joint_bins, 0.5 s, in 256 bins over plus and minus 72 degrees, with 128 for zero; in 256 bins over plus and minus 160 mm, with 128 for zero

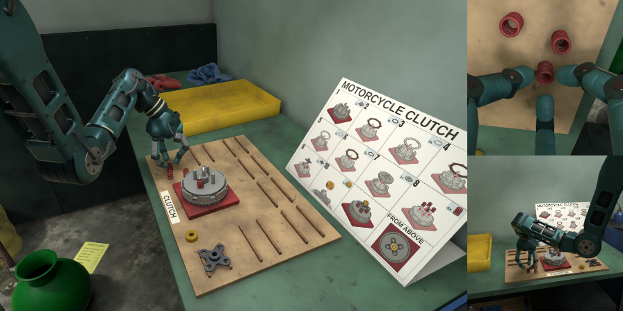R joints -21 6 102 -39 -96 -111, 430 58 55, 0 0 -100, -55 84 0, 25, tips 0 -21 152, 18 10 152, -18 10 153. Torso joints 798. Base. Camera -96 -453 546, 73 40 -56, 49 -87 1

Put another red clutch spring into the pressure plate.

128 127 124 128 132 131 43 128 128 128 128 128 128 128 128 128 128 128 128 128
